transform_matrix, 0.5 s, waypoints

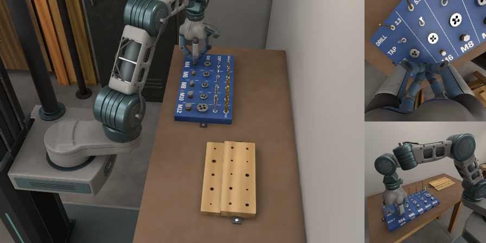R 396 446 66, 0 0 -100, -99 -12 0, 3, tips 0 -11 157, 11 0 157, 0 11 157, -11 0 157. Base. Camera 510 -789 980, -9 70 -71, 99 12 -2
matrix: 0.117 -0.993 -0.002 0.396 -0.993 -0.117 -0.002 0.446 0.002 0.002 -1.000 0.066; gripper: 0.003; thumb: 0.000 -0.011 0.157; index: 0.011 0.000 0.157; middle: 0.000 0.011 0.157; ring: -0.011 0.000 0.157
base: 0.000 0.000 0.000

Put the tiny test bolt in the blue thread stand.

matrix: 0.244 -0.970 -0.003 0.396 -0.970 -0.244 -0.004 0.447 0.003 0.003 -1.000 0.054; gripper: 0.000; thumb: 0.000 -0.004 0.154; index: -0.001 0.000 0.150; middle: 0.000 -0.002 0.150; ring: 0.001 0.000 0.150
